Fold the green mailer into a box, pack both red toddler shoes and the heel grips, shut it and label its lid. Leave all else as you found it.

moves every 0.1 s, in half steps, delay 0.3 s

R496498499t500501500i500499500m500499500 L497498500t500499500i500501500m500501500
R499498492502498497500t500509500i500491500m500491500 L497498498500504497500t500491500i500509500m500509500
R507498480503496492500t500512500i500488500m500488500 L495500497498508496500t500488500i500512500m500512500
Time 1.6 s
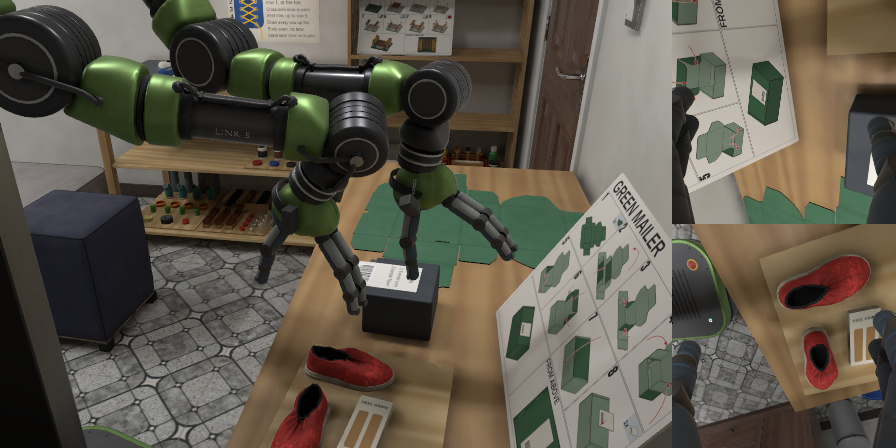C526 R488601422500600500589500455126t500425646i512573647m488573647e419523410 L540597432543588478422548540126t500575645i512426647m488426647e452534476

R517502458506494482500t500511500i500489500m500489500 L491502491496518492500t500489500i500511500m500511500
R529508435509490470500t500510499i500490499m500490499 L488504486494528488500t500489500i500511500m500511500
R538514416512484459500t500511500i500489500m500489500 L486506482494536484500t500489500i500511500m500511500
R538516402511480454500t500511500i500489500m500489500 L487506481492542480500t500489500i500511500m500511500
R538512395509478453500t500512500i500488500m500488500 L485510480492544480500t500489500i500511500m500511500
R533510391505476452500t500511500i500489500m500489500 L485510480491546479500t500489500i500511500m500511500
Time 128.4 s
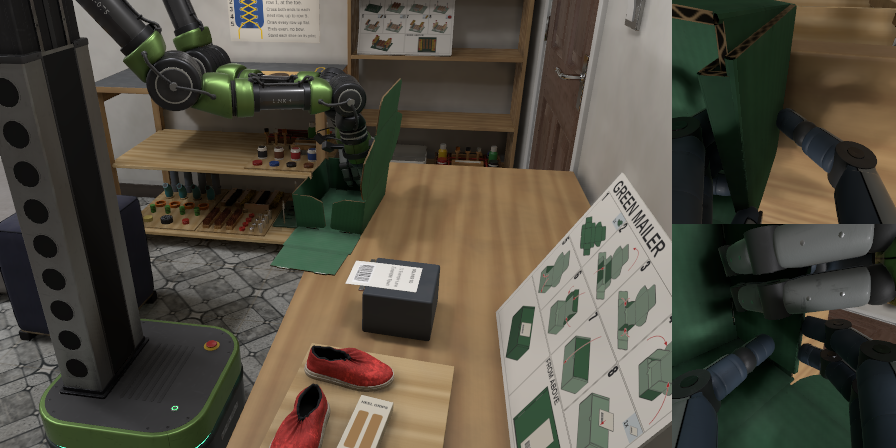C526 R518619585528564571505425566017t500484645i512520648m488517647e419557540 L509631594518595475527520594007t500502646i512479646m488478648e416568626

Ri500467485
Ri500466484m500489497
Ri500465484
Ri500465483m500488497
Ri500464482
hold
Ri500463482m500488497
Ri500463481
hold
R491528490i500462480m500488497
R491524492
R492518494i500462480
R494510496i500462480
R495504497
R496496499i500465481m500492498
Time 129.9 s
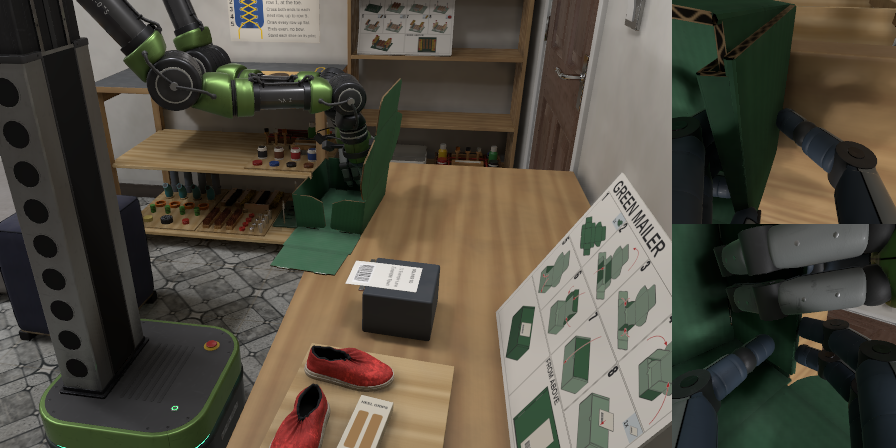C526 R518618586528565571505425566013t500484645i512516646m488513646e419557540 L509631594518595475527520594007t500502645i512479646m488478648e416568626

R496488499494500502500 Lm500505498
R495478497494500502500i500471484m500498500
R495468497494500502500i500475486m500504501
R496460499494500502500t500503499i500479487m500508502
R497458503t500505499i500484489m500508502
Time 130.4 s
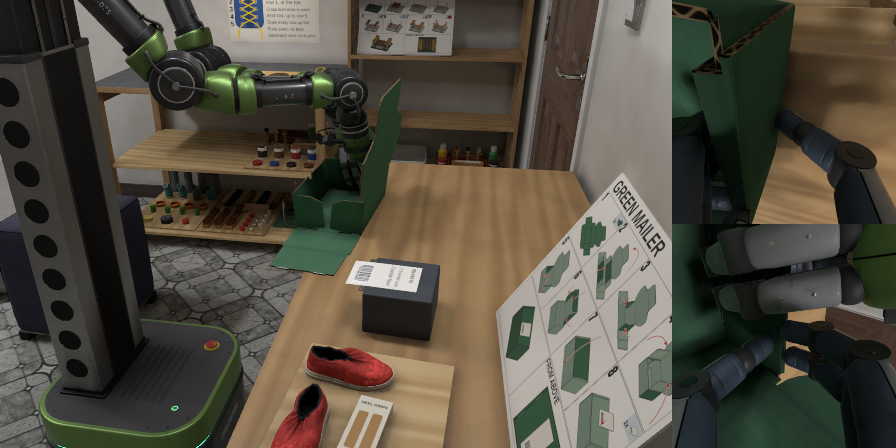C526 R518616586528566569507427568006t500482646i512504643m488505644e419557541 L510631594518595475527520594007t500501645i512478646m488477647e415569626

R499462509496498499500i500502500m500506501
R501476516i500520510 Lm500505499
R502486520t500502499i500524511
R504496518498500501500i500520509
R502498514i500512504
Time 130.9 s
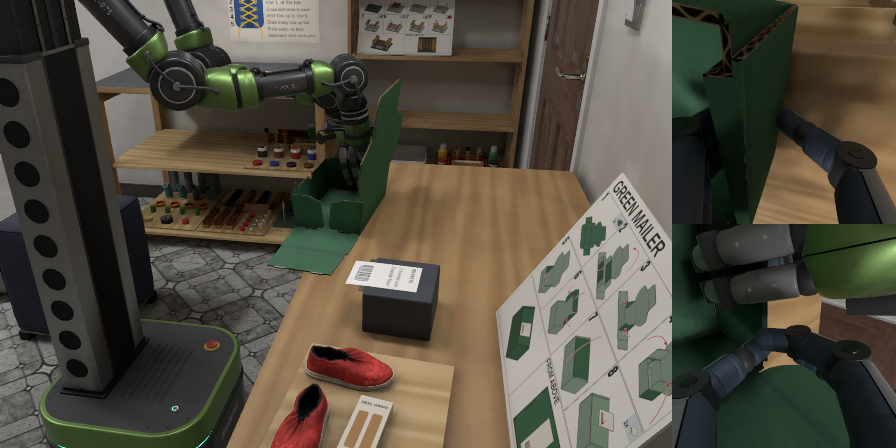C526 R518609587527569567507429570003t500484646i512494637m488514646e419557542 L510631594518595475527520594006t500502645i512479646m488478647e415569626

R501500510i500505502
hold
R499500503
hold
hold
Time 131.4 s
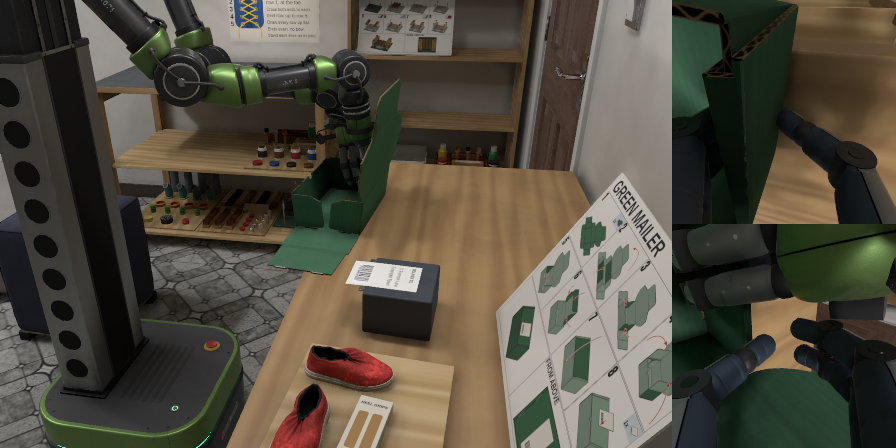C526 R519609590527569567507429570012t500485645i512514646m488515646e421556544 L510631594518595475527520594006t500502645i512479646m488478647e415569626

R497502499
R497504499
R497510497
R497514497
R496516495
R496518495
R496516495
